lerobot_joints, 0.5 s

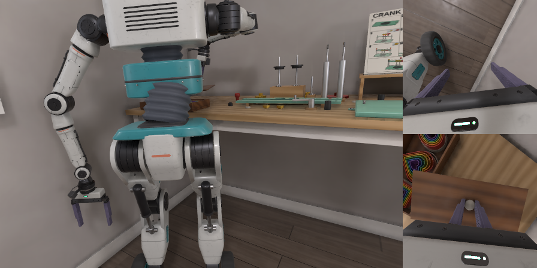R joints 96 25 -99 74 -76 75 -37, 562 -92 926, 3 22 -98, 99 -12 1, 29. L joints -6 40 -78 49 12 -9 69, 41 401 361, 0 0 -100, 0 100 0, 128. Torso joints 345. Base. Camera -818 -182 988, 96 7 -26, 5 -100 -7
{"right_j1.pos": 96.3, "right_j2.pos": 25.4, "right_j3.pos": -98.9, "right_j4.pos": 73.9, "right_j5.pos": -75.7, "right_j6.pos": 75.1, "right_j7.pos": -36.7, "right_grip.pos": 23, "left_j1.pos": -6.2, "left_j2.pos": 39.6, "left_j3.pos": -77.6, "left_j4.pos": 48.5, "left_j5.pos": 11.9, "left_j6.pos": -8.7, "left_j7.pos": 68.7, "left_grip.pos": 100, "t1.pos": 344.9, "forward.pos": 0.0, "left.pos": 0.0, "turn_left.pos": 0.0}

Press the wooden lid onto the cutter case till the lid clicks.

{"right_j1.pos": 96.8, "right_j2.pos": 21.9, "right_j3.pos": -97.2, "right_j4.pos": 88.6, "right_j5.pos": -73.2, "right_j6.pos": 77.5, "right_j7.pos": -53.1, "right_grip.pos": 15, "left_j1.pos": -6.4, "left_j2.pos": 40.0, "left_j3.pos": -77.3, "left_j4.pos": 49.3, "left_j5.pos": 11.8, "left_j6.pos": -9.1, "left_j7.pos": 68.8, "left_grip.pos": 100, "t1.pos": 343.3, "forward.pos": 0.0, "left.pos": -0.1, "turn_left.pos": 0.0}
